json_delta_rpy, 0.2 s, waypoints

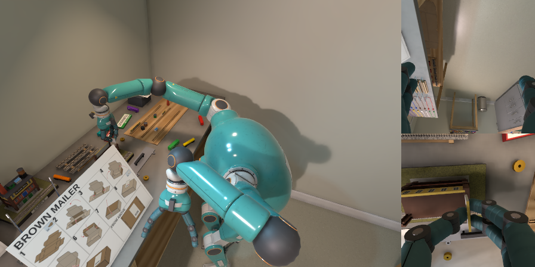R 599 -145 131, -3 -7 -100, -39 -92 8, 0, tips 0 -7 144, 12 6 146, -12 7 146. L 299 382 207, 12 47 -88, -96 27 1, 126, tips 0 75 145, 12 -74 147, -12 -74 147. Base. Camera 273 717 866, -9 -77 -63, -100 6 6

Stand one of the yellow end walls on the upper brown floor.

{"right": {"position": {"x": -0.1, "y": -0.1, "z": -8.0}, "rotation": {"roll": -0.4, "pitch": 0.3, "yaw": -0.5}, "thumb": {"thumb_x": 0.0, "thumb_y": 24.7, "thumb_z": -16.0}, "index": {"index_x": 0.0, "index_y": -20.6, "index_z": -11.4}, "middle": {"middle_x": 0.0, "middle_y": -19.7, "middle_z": -10.6}}, "left": {"position": {"x": 0.0, "y": -0.1, "z": 0.0}}, "base": {"forward": -0.1, "left": -0.1, "turn_left": 0.0}}
